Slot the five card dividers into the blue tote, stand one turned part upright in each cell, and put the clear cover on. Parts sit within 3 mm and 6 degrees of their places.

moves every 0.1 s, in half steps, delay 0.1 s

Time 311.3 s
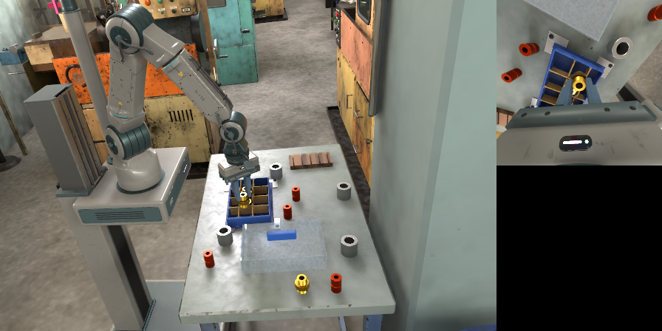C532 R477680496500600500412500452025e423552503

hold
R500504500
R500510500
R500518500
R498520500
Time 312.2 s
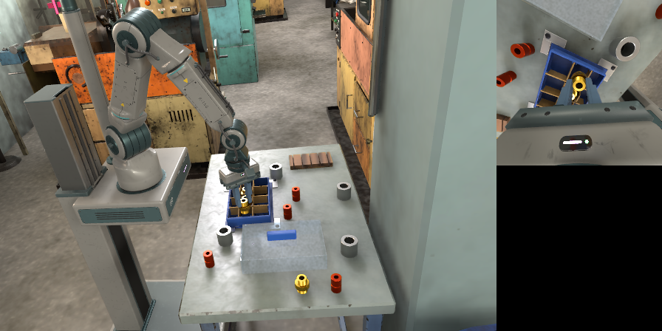C532 R477686496500600500412500452025e427555501

R500528500
R500522500
R500516500
R500508500
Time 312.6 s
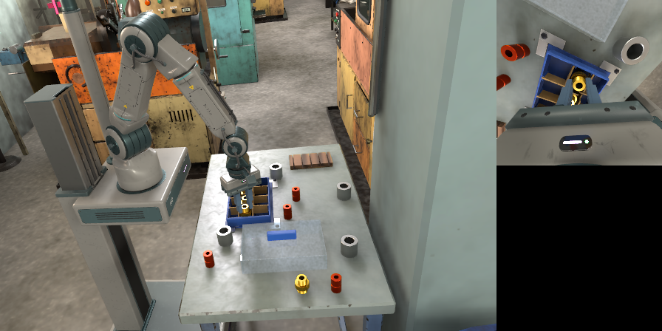C532 R477692496500600500412500452025e432557499

hold
hold
R500500500
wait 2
R500500500500502500510
R498500500500502500503
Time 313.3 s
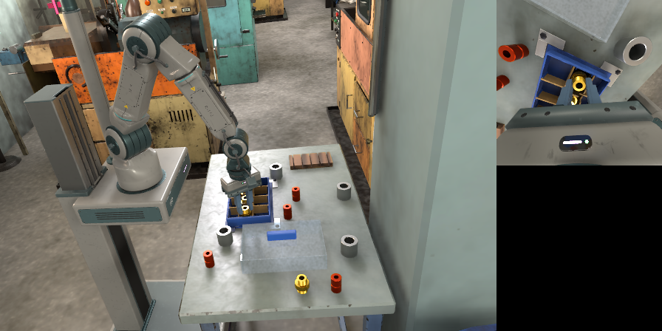C532 R477693496500600500412500452025e433558499

R500488500500500500500
R500470500
R503452490
R511440475
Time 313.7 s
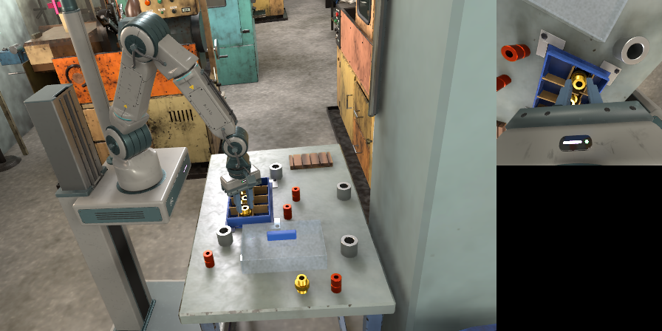C532 R477690496500600500412500453028e431557500

R524444448
R537460422e488508468
R546480403500500500513e504524448
R548494395
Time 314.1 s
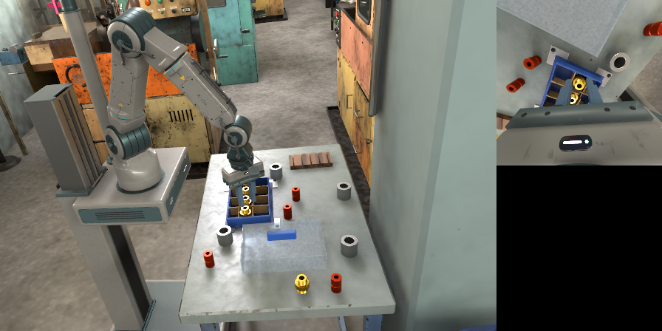C532 R483679484500600500412500452033e425556496

R548500397
R548500397
R550502397
R548502395
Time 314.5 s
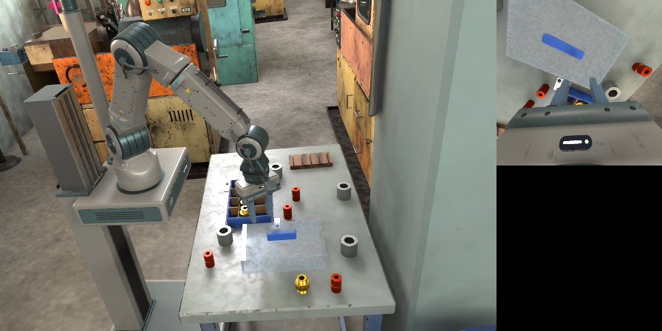C532 R491679466500600500412500452041e429562487

R548502397
R548500397e526558447
R548504399e528564447
R548508399e532572449
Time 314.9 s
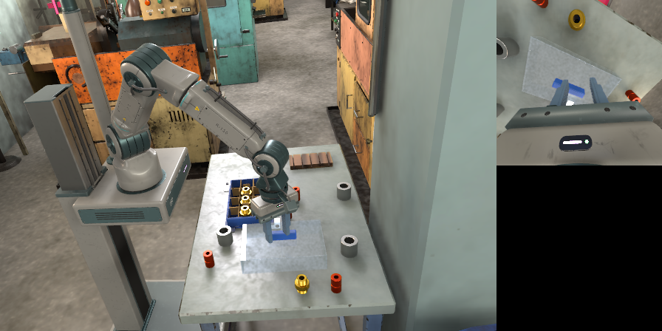C532 R502679445500600501412500452041e435573477

R545514409e533572456
R537524426
R524528448
R513528473
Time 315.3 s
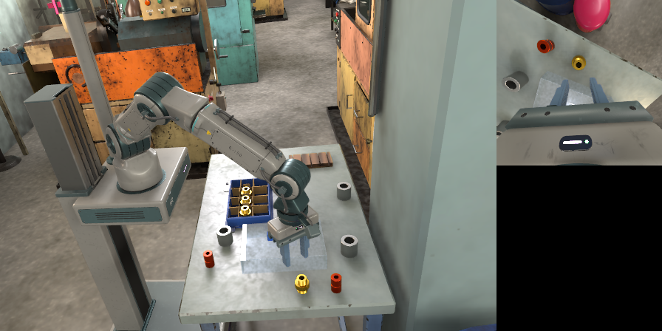C532 R510682427500600501412500452041e441587467

R505520489
R502512496
R500504498
hold
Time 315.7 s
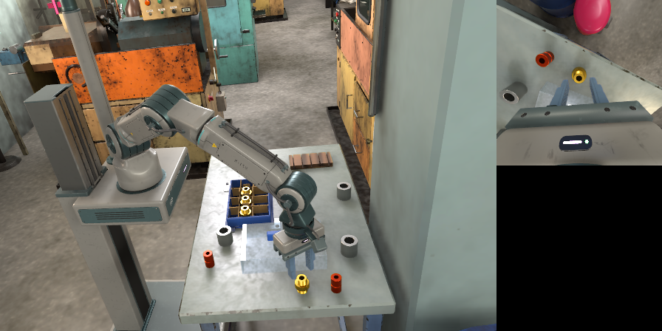C532 R512686423500600500412500452041e443592465

R500500502
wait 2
R500510500
R500520500
R500532500
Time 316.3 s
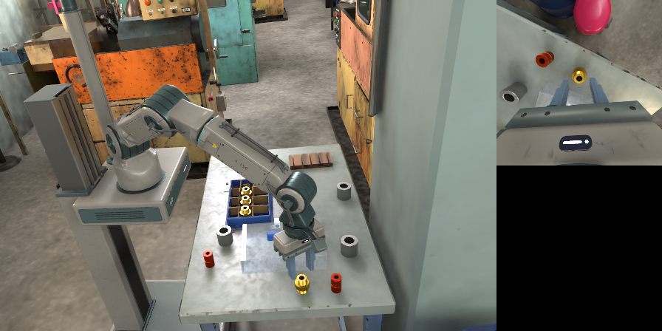C532 R512688423500600500412500452041e444593465

R500534500
R498528500
R500514500
hold
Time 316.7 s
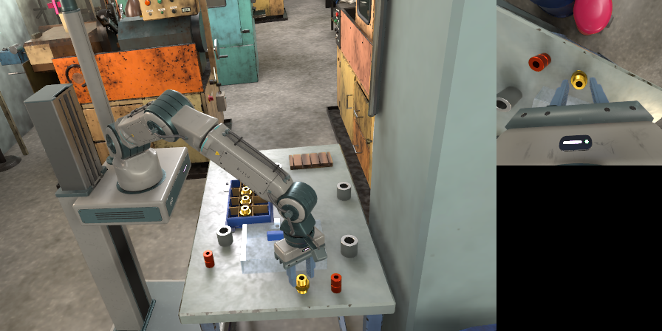C532 R512693423500600500412500452041e445595464

hold
R500500500500500500478
hold
hold
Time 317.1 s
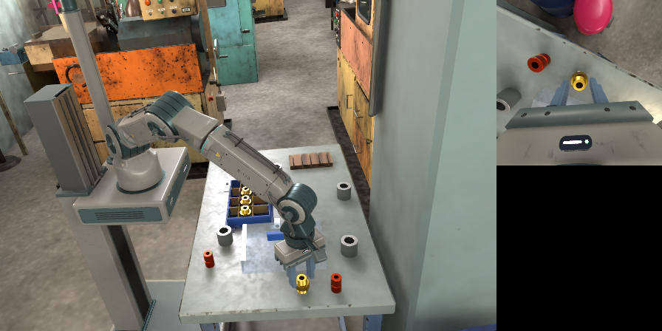C532 R512694423500600500412500452025e445596464

hold
R500498500
R500486500500500500493
R498466502
R497434508
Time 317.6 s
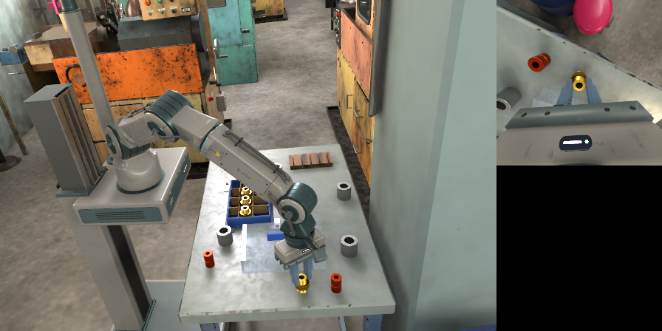C532 R512692423500600500412500452025e445595464

R494408519
R489402543
R480414568e465422542
R473444594e462422548
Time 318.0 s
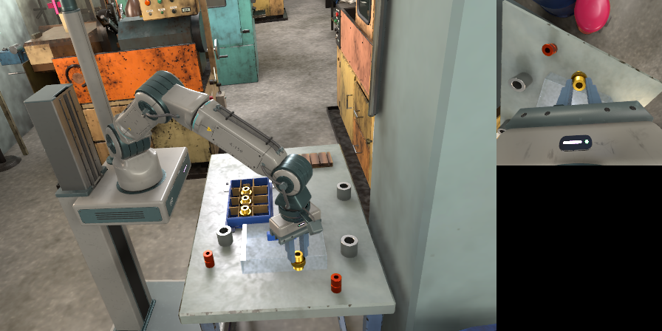C532 R510676429501600500412501452025e441585469

R467474607e466428550
R466496615
R466502615
R466504615
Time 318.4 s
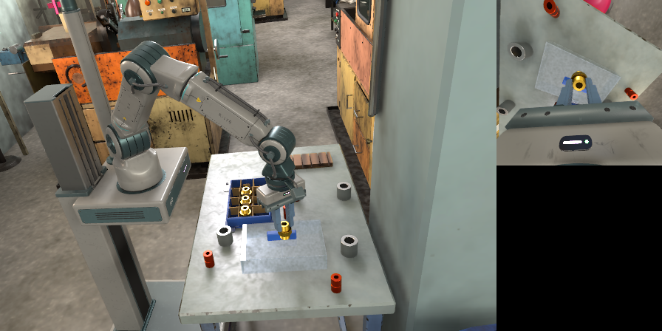C532 R504671450501600500412500452025e434570479

R466504615
R466506615
R466506615e482466550
R466506615
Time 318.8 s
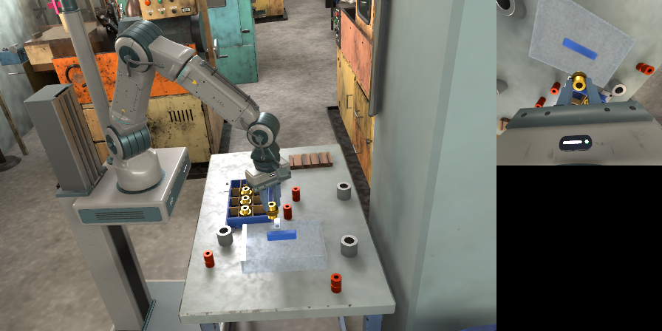C532 R497672473500600500412500452025e430561491

R466506615
R466506615
R466504615
R466504615
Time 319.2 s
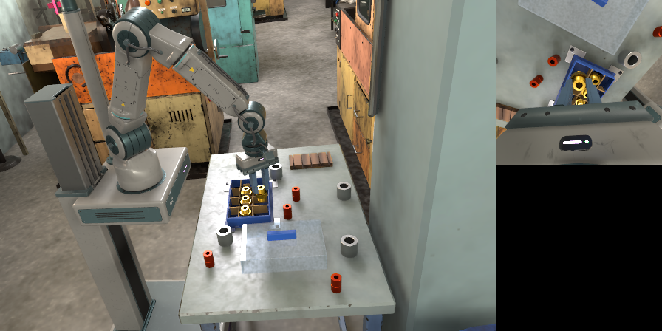C532 R490674496500600500412500452025e427554502

R466506615
R466508615
R467508611e495490540
R471512597
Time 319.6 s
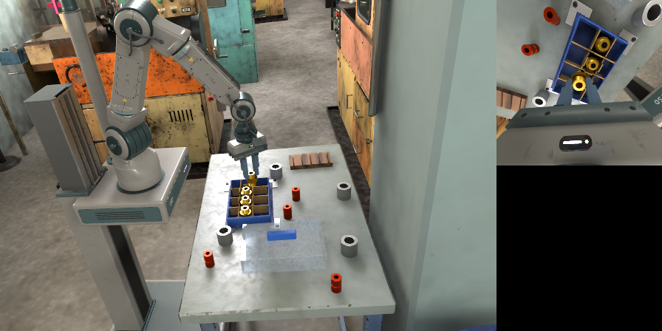C532 R482675522500600500412500452025e425550515

R477516580
R484520554
R490520533
R494514513
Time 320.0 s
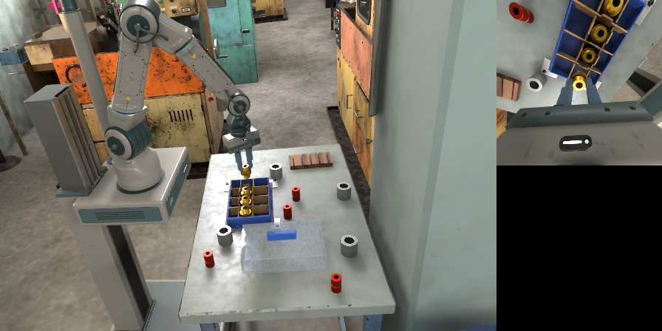C532 R478679534500600500412500452025e426550518

R500508504
hold
hold
hold
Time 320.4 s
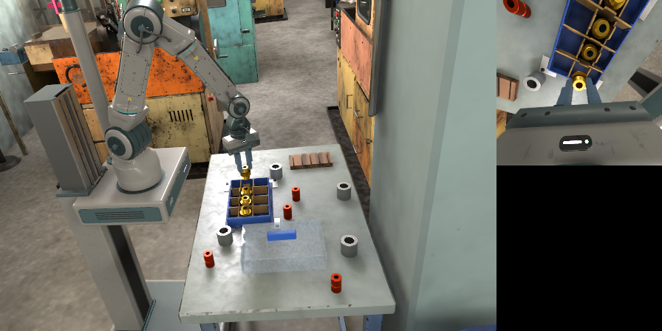C532 R478680535500600500412500452025e428551519

hold
R500504500
R500510500
R500516500
R500520500
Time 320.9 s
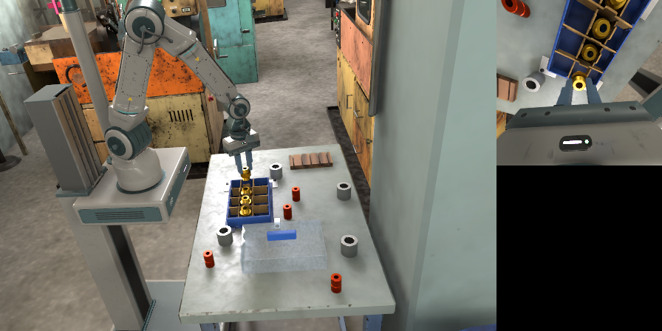C532 R478682535500600500412500452025e429551519

R500522500
R500524500
R500526500
R500528500
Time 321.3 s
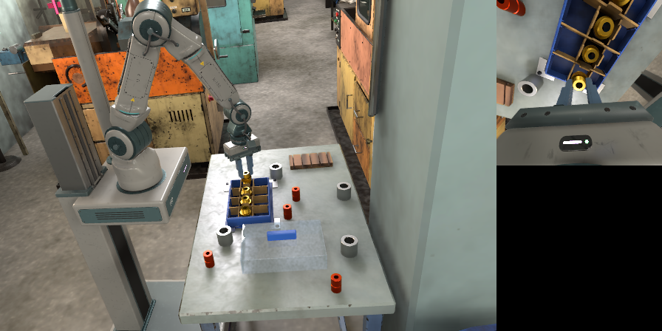C532 R478686535500600500412500452025e433553518

R498528500
R498522500
R498516500
R500508500
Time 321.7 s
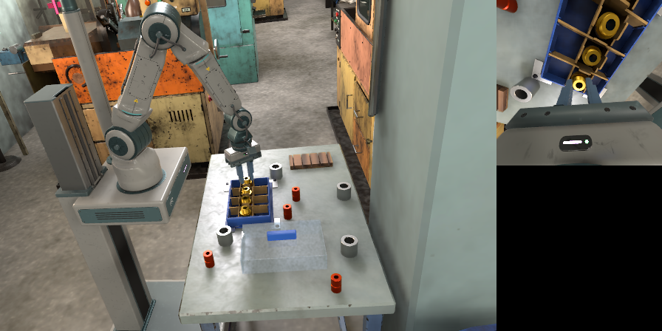C532 R478692535500600500412500452025e438556519

R500504500
hold
hold
R500500500500500500510
R500500500500500500503
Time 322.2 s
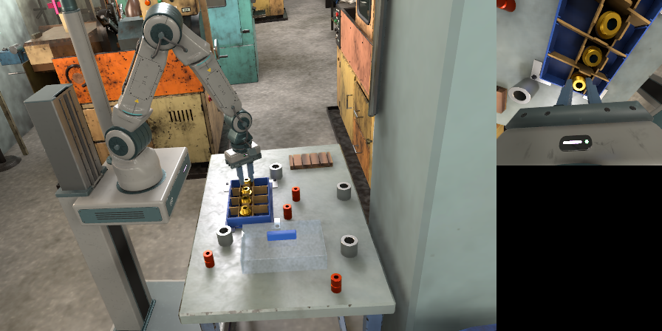C532 R478693535500600500412500452025e439556519

R500496500
R500482500
R502464498
R517460490500496500500
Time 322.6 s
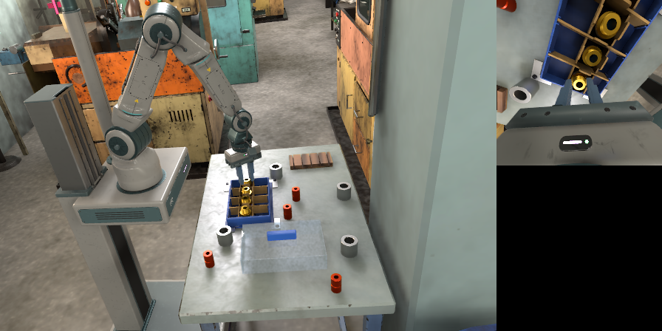C532 R478692535500600500412500452028e438556519

R538466482500490500500e489498477
R566476471500480500500e510514463
R583484461500470500513
R592490456500462500500
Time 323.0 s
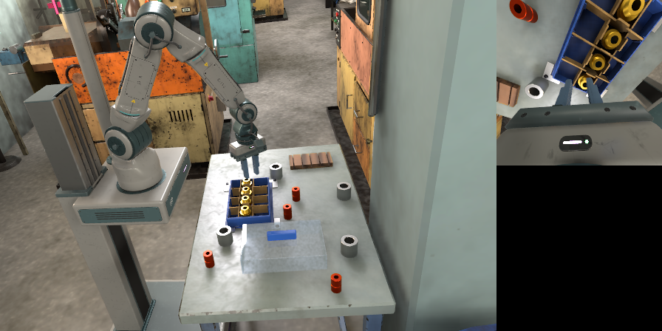C532 R485684532500600500416500446028e435555515

R596494455500460500500
R596498455500462500500
R590502456500464500500
R575506464500468500500
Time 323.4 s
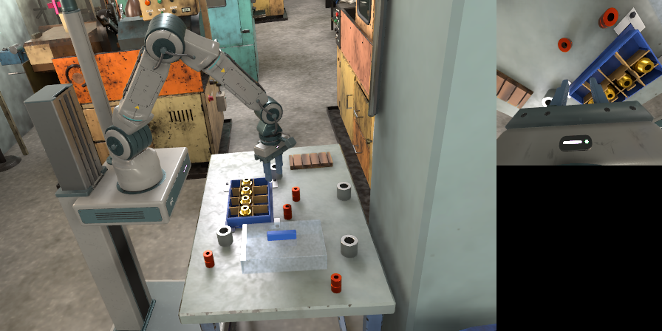C532 R504683523500600500433500426041e444562506

R557510474500474500500
R538514484500484498500
R523516489
R511512493
